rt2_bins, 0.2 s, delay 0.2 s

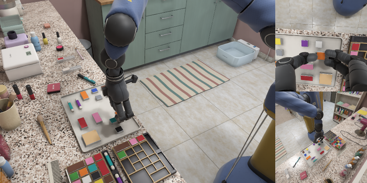R 602 -551 54, -5 -4 -100, 25 97 -6, 18, tips 0 -22 159, 15 19 160, -15 19 160. Base. Camera 967 -55 667, -53 -56 -64, -73 68 0

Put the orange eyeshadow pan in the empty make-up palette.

0 143 159 127 126 131 128 249 128 128 128 128 128 128 128 128 128 128 128 128
